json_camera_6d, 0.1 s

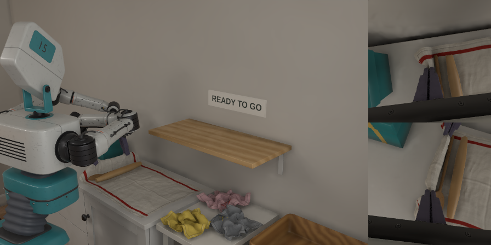R -440 196 1889, 23 80 56, 80 17 -58, 2. L -302 159 2018, 18 88 45, 71 20 -68, 2. Base. Camera 839, -1 -96 -29
{"right": {"position": [-0.440, 0.196, 1.889], "rotation": [0.554, -0.578, 0.599, 0.799, 0.169, -0.577], "gripper": 0.002}, "left": {"position": [-0.302, 0.159, 2.018], "rotation": [0.685, -0.439, 0.581, 0.705, 0.200, -0.680], "gripper": 0.002}, "base": [0.000, 0.000, 0.000]}

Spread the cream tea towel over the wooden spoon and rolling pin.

{"right": {"position": [-0.427, 0.194, 1.876], "rotation": [0.555, -0.576, 0.600, 0.798, 0.166, -0.579], "gripper": 0.005}, "left": {"position": [-0.290, 0.157, 2.004], "rotation": [0.685, -0.438, 0.582, 0.705, 0.199, -0.680], "gripper": 0.000}, "base": [0.000, 0.000, 0.000]}
